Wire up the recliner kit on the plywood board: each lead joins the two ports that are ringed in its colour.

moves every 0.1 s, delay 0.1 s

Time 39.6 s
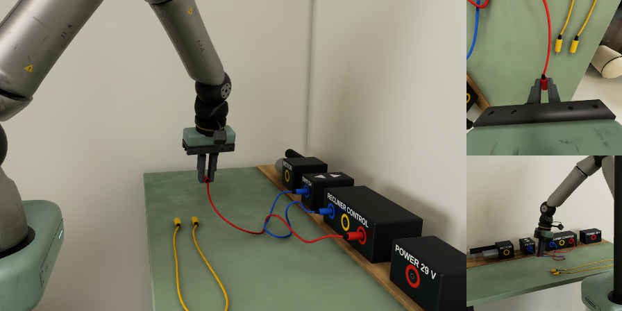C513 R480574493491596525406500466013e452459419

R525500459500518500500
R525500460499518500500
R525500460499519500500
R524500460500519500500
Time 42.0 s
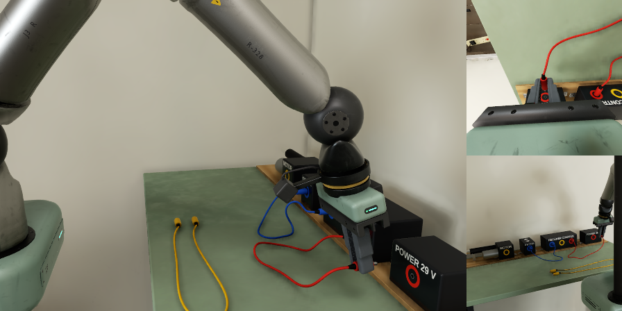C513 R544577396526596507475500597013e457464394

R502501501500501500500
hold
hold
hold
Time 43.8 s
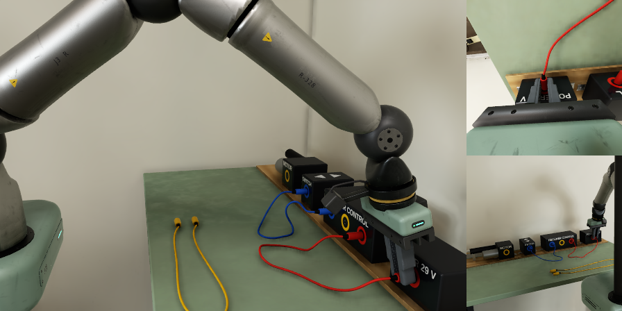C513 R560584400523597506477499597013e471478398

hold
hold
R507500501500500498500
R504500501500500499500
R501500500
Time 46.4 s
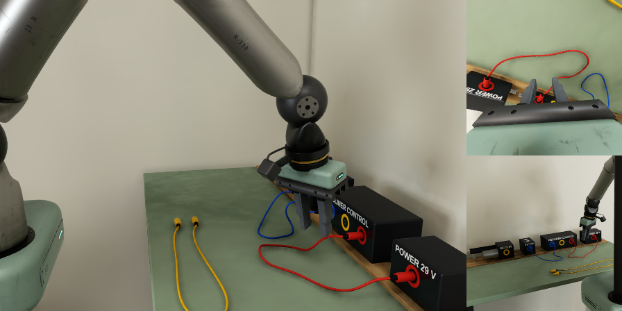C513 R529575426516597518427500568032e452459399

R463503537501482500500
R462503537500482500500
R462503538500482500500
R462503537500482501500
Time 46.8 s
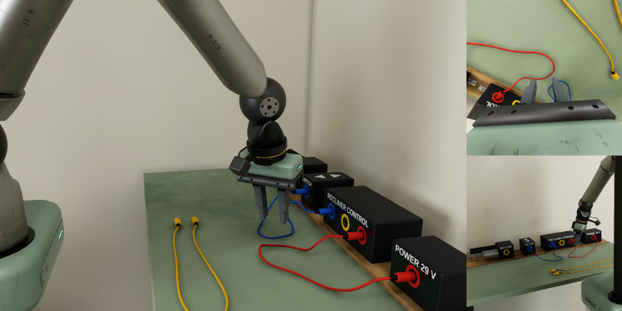C513 R510576445511597522410500543032e447455403

R463503536501482501500
R463503537501482500500
R462503537500482500500
R462503537500482500500
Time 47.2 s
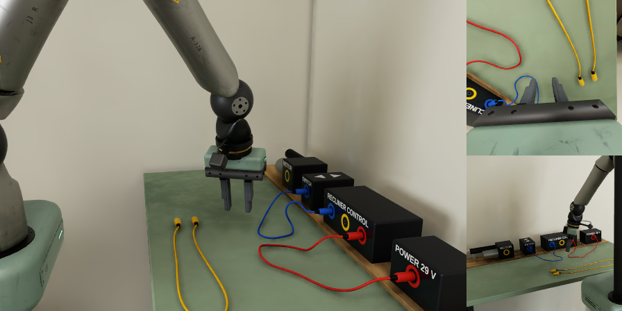C513 R495577459505597525402500520032e445453406

R463503536501482500500
R465505533501483500500
R470508529500484500500
R479510520500486501500
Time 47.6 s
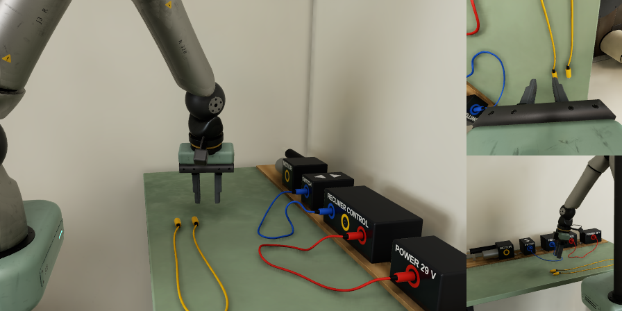C513 R479579474498597526400500493032e445453412

R489509510501490501500
R496506503501495500500
R499503501
hold
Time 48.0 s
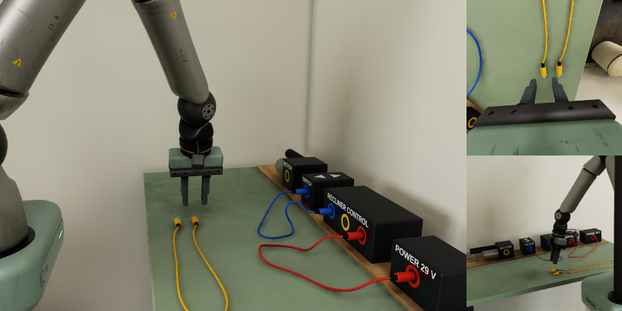C513 R473583480494597525403500477032e448456415

hold
hold
hold
R500507500
R501515500
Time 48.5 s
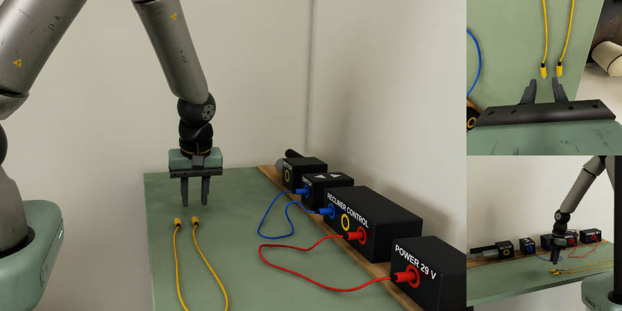C513 R473583480494597526403500477032e448456415

R500522501
R500524501500499500500
R500518501
R500510500
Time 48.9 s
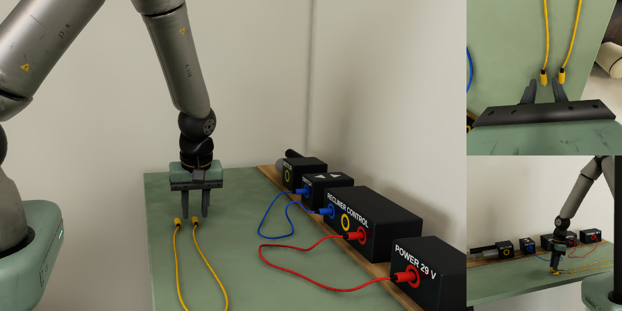C513 R473591480494597525403500477032e454460419

R500504500
hold
hold
R500500500500500500468
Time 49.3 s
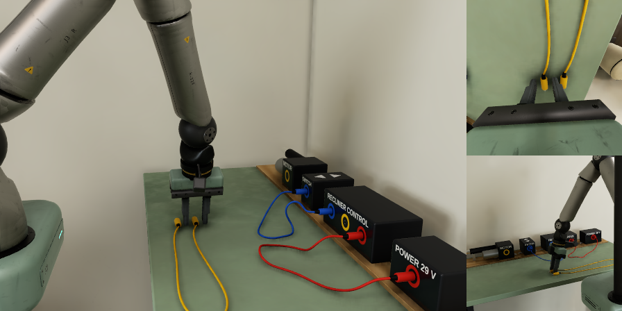C513 R473594480494597525403500476032e456462420

hold
hold
hold
hold
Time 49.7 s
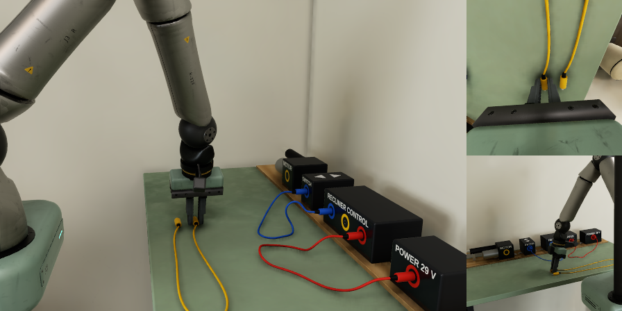C513 R473594480494597525403500476013e456462420

hold
R500493500500502500500
R500483500500505500500
R502469499500509500500
R505461498500513500500
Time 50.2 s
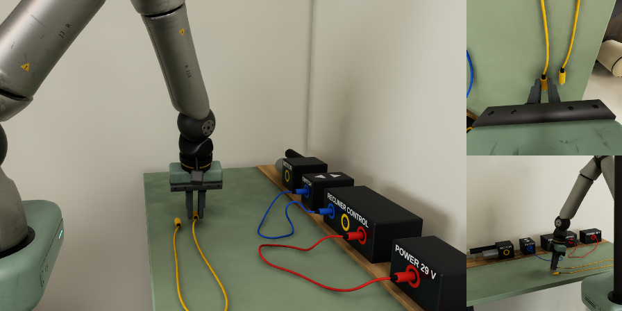C513 R473589480495597526402500482013e453460419

R510464495500516500500
R516474491500517500500
R522486488500518501500
R526495486500518501500
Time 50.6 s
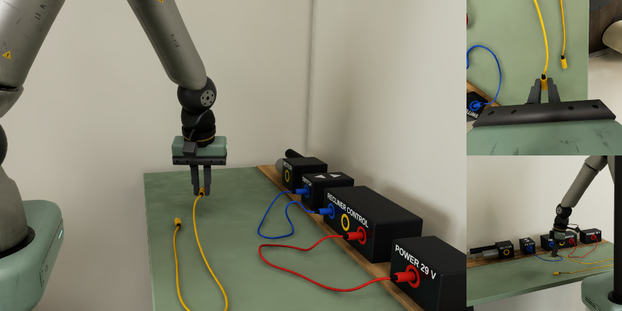C513 R479575477502597526400500506013e441451415

R527499485500518500500
R527500484500518499500
R527500485499518499500
R527500485499518500500
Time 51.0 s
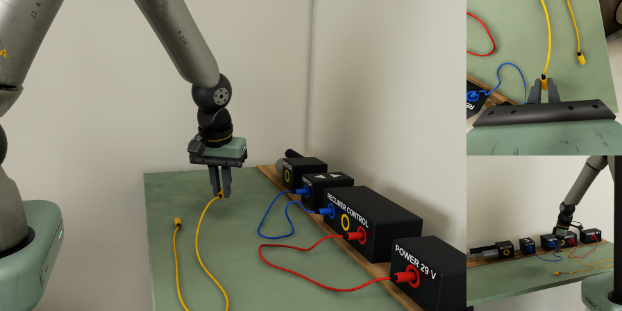C513 R491575471508597525406500533013e441451415

R526500485500518500500
R527500484500518500500
R527500484500518500500
R526500484500518499500
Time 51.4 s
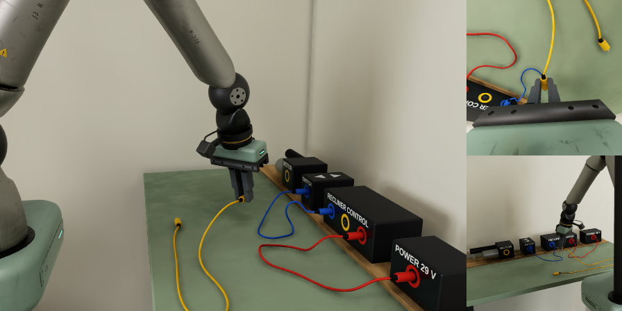C513 R502575464514597521418499558013e442452416

R526500483500518499500
R526499484500518500500
R527499484500519500500
R526500485500518500500
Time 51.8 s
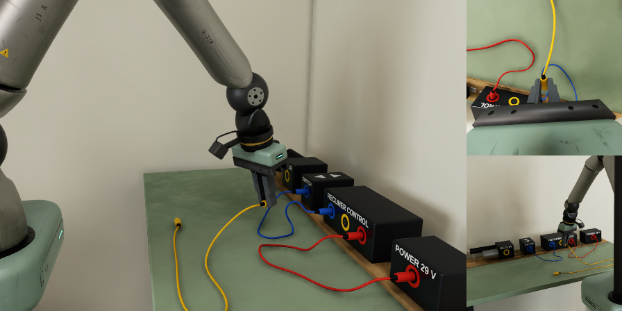C513 R514574457520597517438499578013e445454418

R526501485499518500500
R526502485499518500500
R526505490500517499500
R526509494500516499500
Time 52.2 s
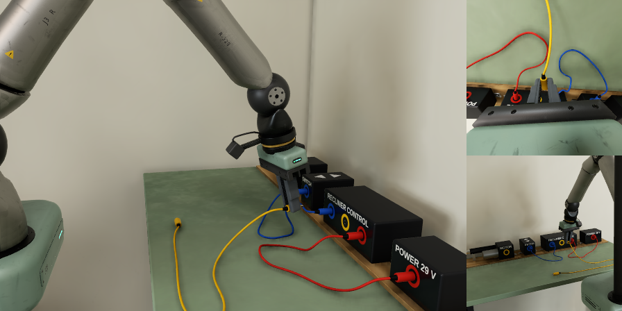C513 R526575451524597510462500592013e448457422

R520509499500512500500
R513507501500508500500
R506503500
hold
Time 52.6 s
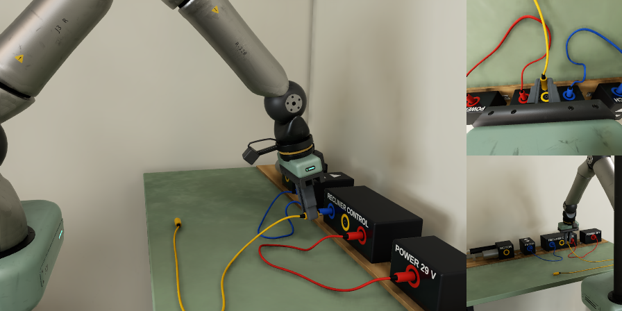C513 R533579450525597506477500597013e454462427

R500500500
hold
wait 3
R506503501
R512506503
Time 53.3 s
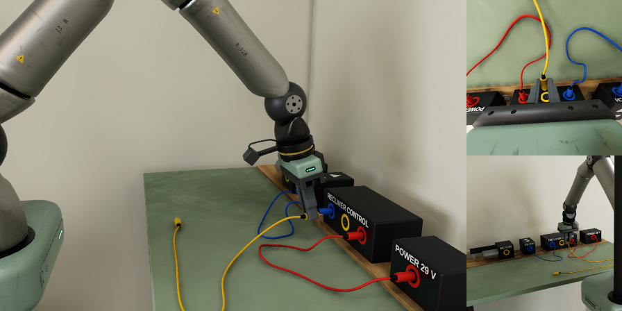C513 R534579450525597506477500597013e454462427

R518510504500500501500
R520511505
R520509505
R517504504
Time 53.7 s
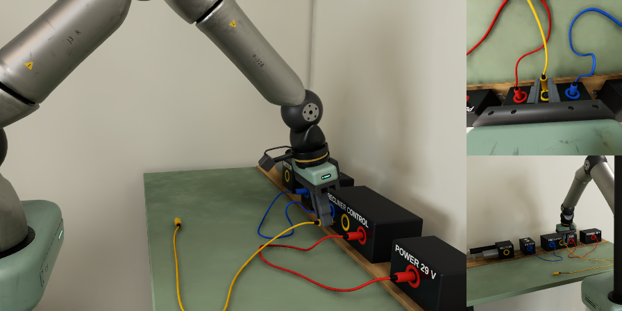C513 R542583452524597506477500597013e460468428

R515501503
R514500503
R513500503
R514500503
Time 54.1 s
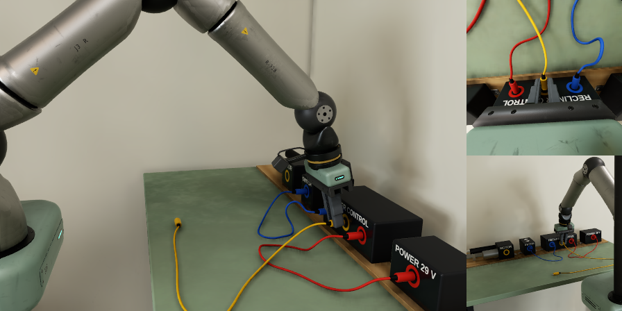C513 R547584453523597506477500597013e464472429

hold
R510500502
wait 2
R507500502500500498500
R504500501
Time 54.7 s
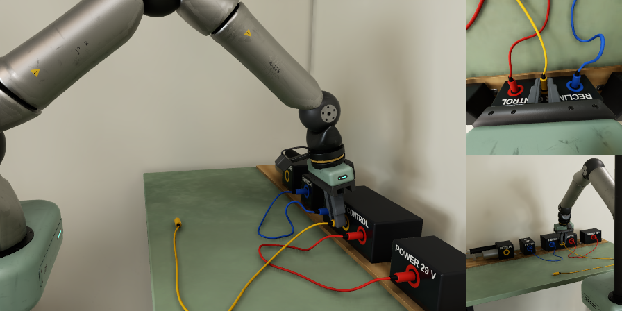C513 R548584454522597505477500597013e465474429

R501500500500500499500
R498500500500500500500
hold
R498500500
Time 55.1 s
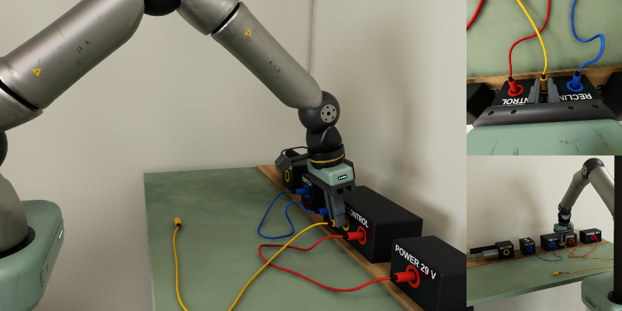C513 R548584454522597505477500597013e465473430

hold
hold
R498500499500500501519
hold
hold
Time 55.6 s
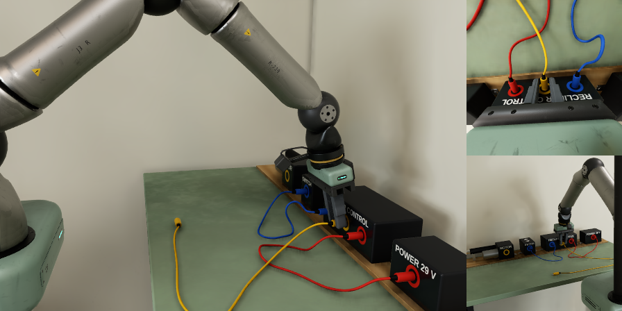C513 R548584453522597505477500597032e464473430

hold
R498496500500499500500
R496490500500496500500
R491483500500492500500
R485477501500488500500
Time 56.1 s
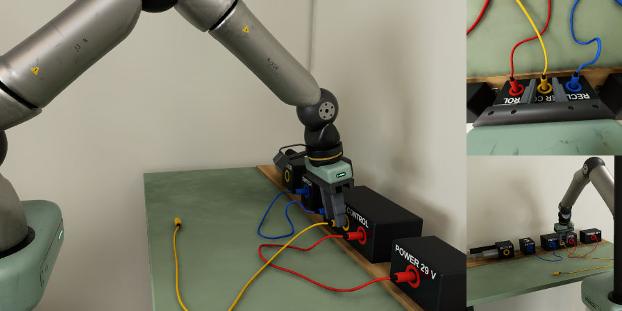C513 R546582453522597506474500597032e463472429

R477478504500485500500
R470487508500482500500
R467496510500482500500
R465501511500482500500
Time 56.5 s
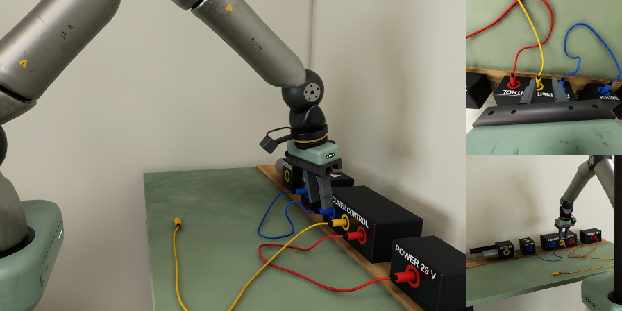C513 R537573455520597510454500589032e456463423

R464503512501482500500
R464503513501482500500
R464503512500482500500
R463503512500482500500
